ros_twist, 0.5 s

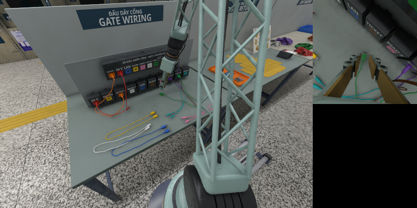R 685 -236 89, 16 12 -98, 59 -81 0, 29. Base. Head -29 44. Camera 52 170 630, 62 -35 -70, -48 -88 0

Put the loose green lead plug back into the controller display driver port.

twist: {linear: {x: -0.013, y: 0.000, z: -0.105}, angular: {x: 0.00, y: -0.01, z: -0.21}}
gripper: {position: 0.029}
cmd_vel: {linear: {x: 0.000, y: 0.000}, angular: {z: 0.000}}
head: {pan: 0.00, tilt: 0.00}
